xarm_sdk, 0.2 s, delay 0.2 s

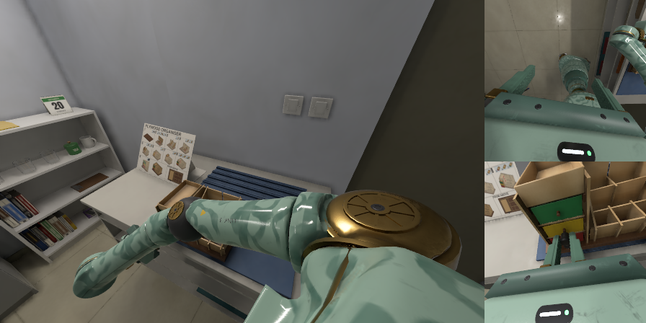R 550 -175 86, 24 -88 -40, -96 -27 0, 17. L 403 220 413, 0 0 -100, 0 -100 0, 110. Base. Head -51 33. Camera 108 -69 614, 52 -66 -54, -78 -62 0
right.set_servo_cartesian([549.8, -175.1, 86.4, -180.0, -66.3, -74.6])
right.set_gripper_position(134)
left.set_servo_cartesian([402.7, 219.5, 413.4, 180.0, 0.2, 0.0])
left.set_gripper_position(850)
base.move(0.0, 0.0, 0.0)
head.move(-51.4, 32.9)

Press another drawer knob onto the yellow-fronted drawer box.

right.set_servo_cartesian([552.7, -188.0, 86.2, -180.0, -66.3, -74.7])
right.set_gripper_position(0)
left.set_servo_cartesian([402.7, 219.2, 413.5, 180.0, 0.2, 0.0])
base.move(-0.1, 0.0, 0.0)
